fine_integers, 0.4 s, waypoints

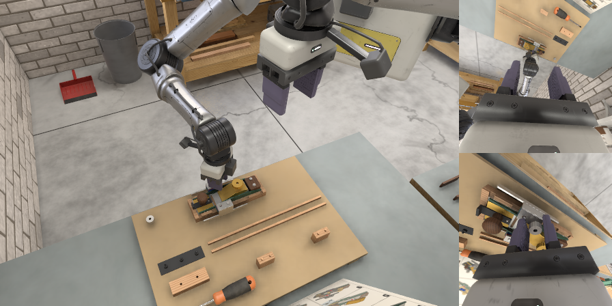R 376 -178 80, 0 1 -100, -99 -17 0, 27. L 439 -1 502, 0 0 -100, 93 -36 0, 52. Base. Camera 807 115 808, -56 -33 -76, -52 86 0
37566,-17842,8028,-23970,20273,84,2708,43925,-110,50190,-25891,-17759,-50,5192,0,0,0

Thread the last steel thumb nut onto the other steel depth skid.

38740,-18496,10220,-24743,19331,93,3508,43930,-112,50194,-25891,-17761,-51,5192,-4,13,0
